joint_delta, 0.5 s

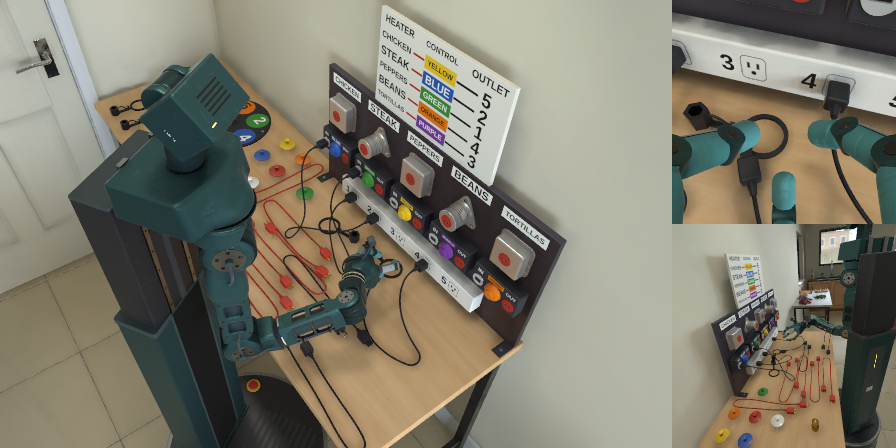R joints -35 -8 115 76 -75 59, 294 367 117, 28 81 -51, 77 -51 -38, 40, tips 0 -28 152, 24 14 153, -24 14 152. Torso joints 675. Base. Camera 528 -570 1308, -25 63 -73, 92 38 1

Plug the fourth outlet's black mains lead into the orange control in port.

R524489400668581652499t500500500i500500500m500500500 B500500500
